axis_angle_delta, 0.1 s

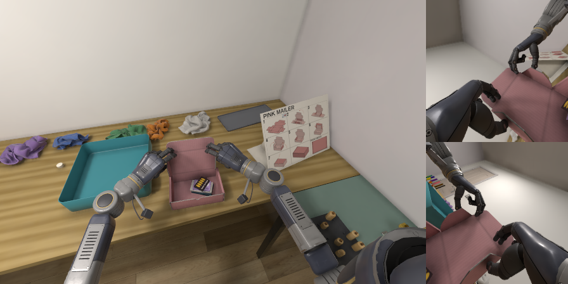R 572 -101 184, 75 41 -52, 22 58 78, 46, tips 15 17 124, 24 78 125, 6 78 125, -10 40 66, -21 39 60. L 575 74 183, 73 -43 -53, -22 59 -78, 47, tips 16 -16 124, 24 -78 126, 6 -79 125, -10 -40 66, -22 -39 59. Base. Head -10 43. Camera 114 -15 697, 71 -13 -69, -18 -98 0

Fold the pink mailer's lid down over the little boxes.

right position: -0.1 -0.3 0.0; rotation: 0.97 -0.23 -0.11 9.1; gripper: 4.3; thumb: 0.1 0.2 0.0; middle: 0.0 0.0 0.0; little: 0.0 0.0 0.0
left position: -0.2 0.3 0.0; rotation: -0.97 -0.15 0.16 9.1; gripper: 4.4; thumb: 0.1 -0.2 0.1; middle: 0.0 0.0 0.0; ring: 0.0 0.0 -0.1; little: 0.0 0.0 0.0
base: 0.0 0.0 0.0
head: -0.1 0.0
